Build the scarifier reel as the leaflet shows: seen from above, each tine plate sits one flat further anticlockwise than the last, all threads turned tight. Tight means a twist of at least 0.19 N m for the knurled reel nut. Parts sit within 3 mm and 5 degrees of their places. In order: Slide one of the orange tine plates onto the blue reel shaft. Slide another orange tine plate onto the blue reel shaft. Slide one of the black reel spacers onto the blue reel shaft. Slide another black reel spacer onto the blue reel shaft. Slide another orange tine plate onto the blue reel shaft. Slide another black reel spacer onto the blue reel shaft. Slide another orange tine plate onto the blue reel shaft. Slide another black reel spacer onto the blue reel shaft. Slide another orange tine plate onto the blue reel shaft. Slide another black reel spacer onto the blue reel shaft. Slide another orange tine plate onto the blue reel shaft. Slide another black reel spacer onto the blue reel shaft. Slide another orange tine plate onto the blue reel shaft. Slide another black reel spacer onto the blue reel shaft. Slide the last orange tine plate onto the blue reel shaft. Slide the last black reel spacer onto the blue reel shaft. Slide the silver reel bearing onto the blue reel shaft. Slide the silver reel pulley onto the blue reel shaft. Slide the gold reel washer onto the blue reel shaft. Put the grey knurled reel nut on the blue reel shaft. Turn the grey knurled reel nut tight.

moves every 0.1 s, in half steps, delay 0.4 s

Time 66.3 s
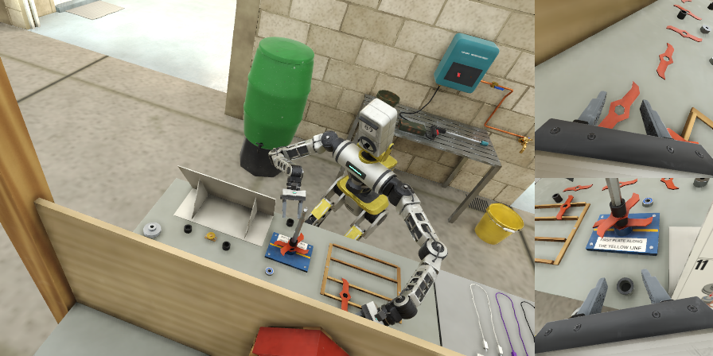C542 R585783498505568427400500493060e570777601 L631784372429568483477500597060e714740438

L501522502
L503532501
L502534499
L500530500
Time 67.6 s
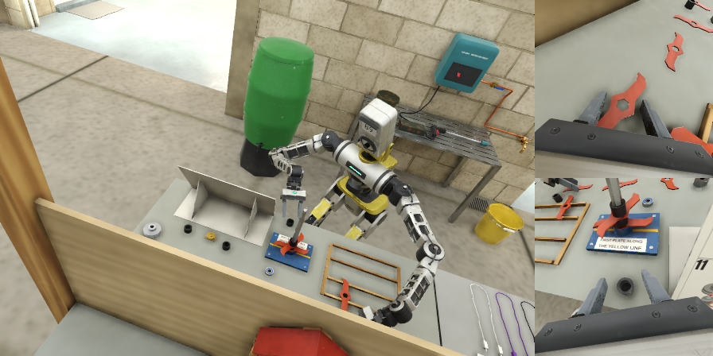C542 R585783498505568427400500493060e570777601 L631793372429568483476500597060e713744438

L500502500500500500490
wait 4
L500484500
L498460504500502500500
L488432519500510500500
L478416537500516500500
L469416552500524500500
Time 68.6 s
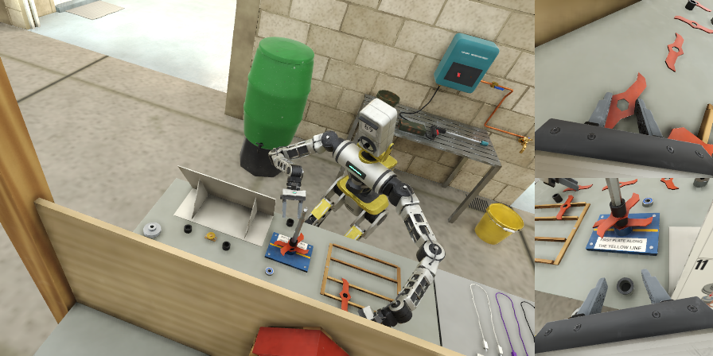C542 R585783498505568427400500493060e570777601 L631793372429568482476500597041e714744438

L464422563500530500500
L461426569500530500500
L459426570500530500500
L459426570501532502500e477472498
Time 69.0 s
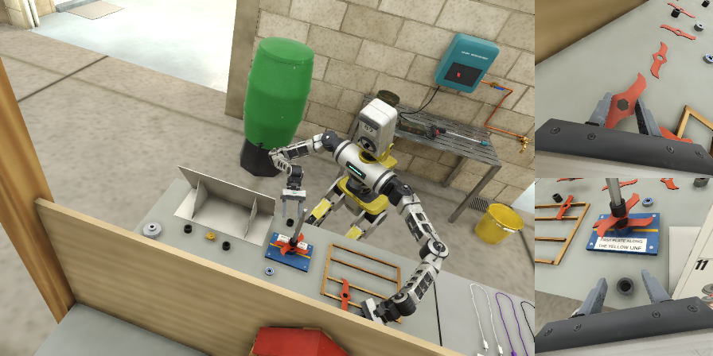C542 R585783498505568427400500493060e570777601 L629780376428568487482500598041e715739438

L461428569501532502500
L463428568500532500500
L461428569500532500500
L461426569500530500500
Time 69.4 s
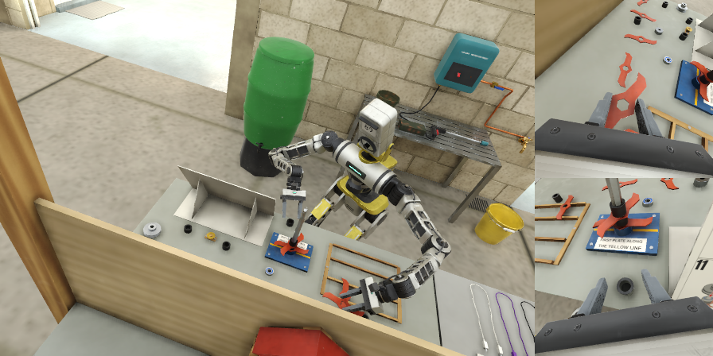C542 R585783498505568427400500493060e570777601 L621763391427568503505500600041e714734438

L461426569500530500500
L461426569500532500500
L461428569500532500500
L461428569501530502500
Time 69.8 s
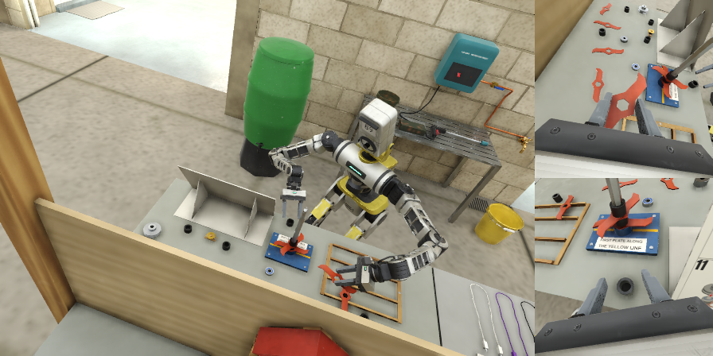C542 R585783498505568427400500493060e570777601 L612747407430568521529500596041e706728437

L459432570500528500500
L457438574500526500500
L454448581500524500500
L452462585500518500500e452472525
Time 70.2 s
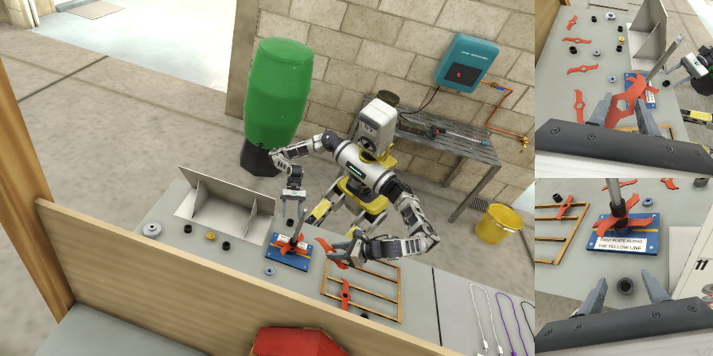C542 R585783498505568427400500493060e570777601 L604731422437568537551500586041e694721439

L450476586501512502500e462478519
L454494581501508502500
L461510569
L476522544
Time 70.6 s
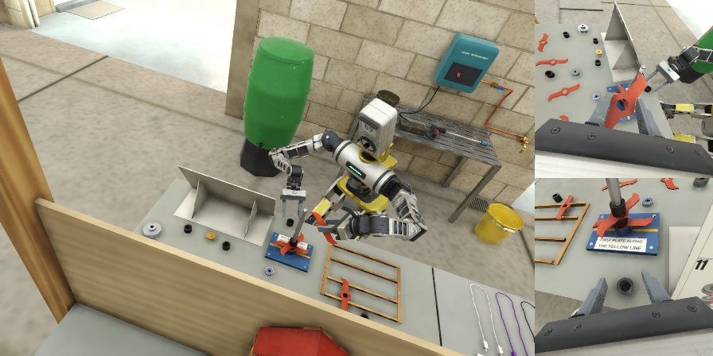C542 R585783498505568427400500493060e570777601 L594717439446568549568500574041e679713444

L490524518
L498516504
hold
hold
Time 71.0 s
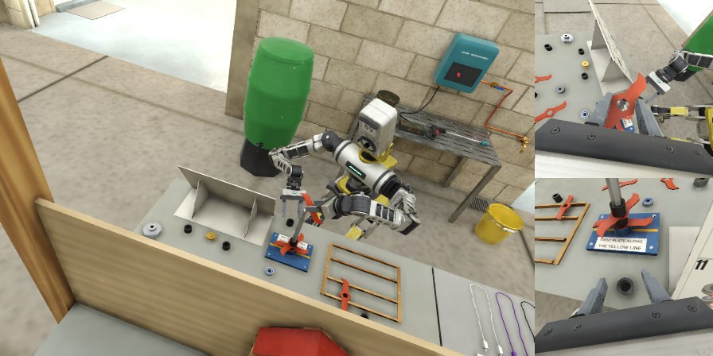C542 R585783498505568427400500493060e570777601 L584715457449568553572500569041e673711447

hold
R504520500 L498516501
R506538501 L496534505
R504542500 L497554502
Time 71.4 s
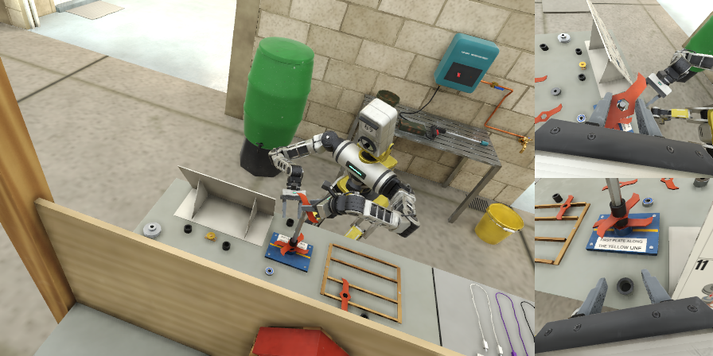C542 R585783498505568427400500493060e570777601 L583719460449568553572500569041e674713446

R503534501 L500562500
R500520500 L502558499
L500548500
L500548500
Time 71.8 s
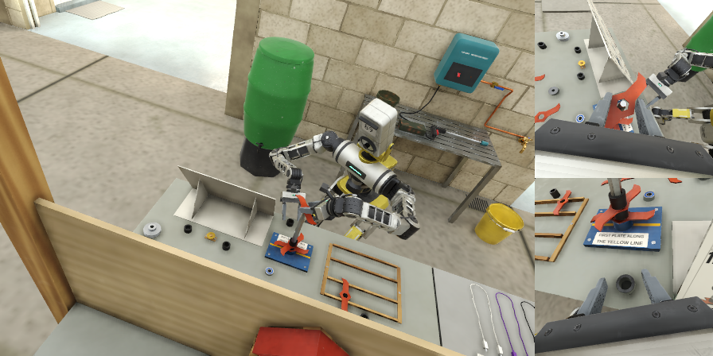C542 R586788498505568427400500493060e571779603 L582724460449568553572500569041e675715445

L502556499
L500574500
L500588500e511534491
L500594500
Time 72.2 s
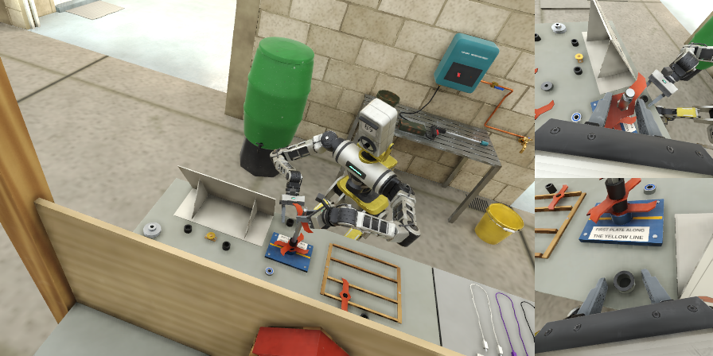C542 R586792498505568427400500493060e572781604 L582736460449568553572500569041e677721442

L500588500
L500576500
L500562500
L500542500
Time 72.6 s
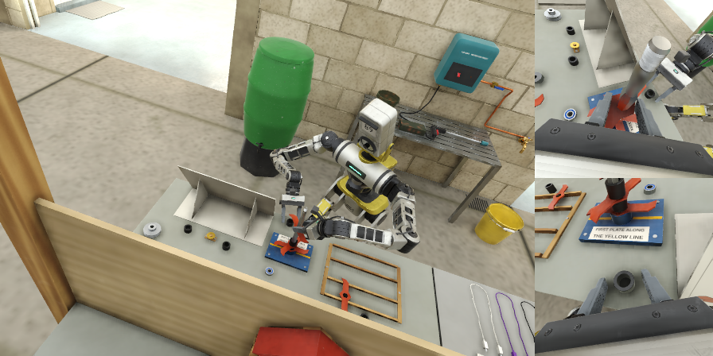C542 R586792498505568427400500493060e572781604 L582754460449568553572500569041e680728440

L500526500
hold
L500502500
hold
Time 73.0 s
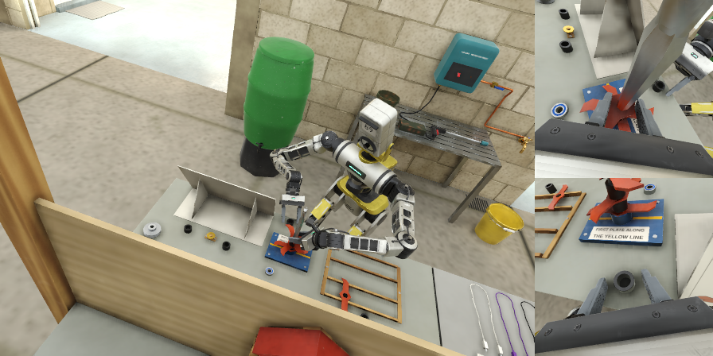C542 R586792498505568427400500493060e572780604 L582770460449568553572500569041e682736440

hold
R500500500500500500460 L500500500500498500519
R500500500500500500460
R500500500500500500461
hold
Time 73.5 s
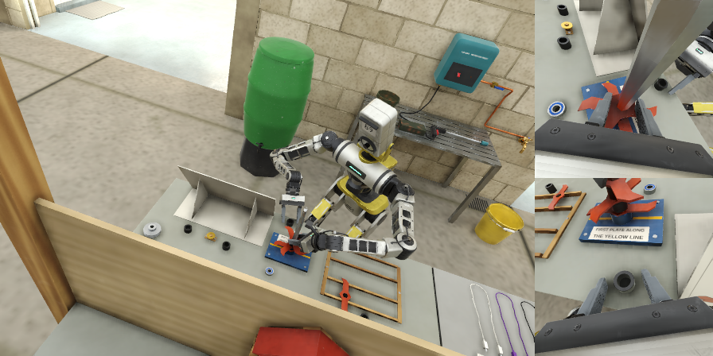C542 R586791498505568427400500493060e572780604 L582772460449568553572500569041e682738440

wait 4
R500480500 L509486492
R501456497 L519468481
R501428490 L531448464
R498406482 L537438451500496500500
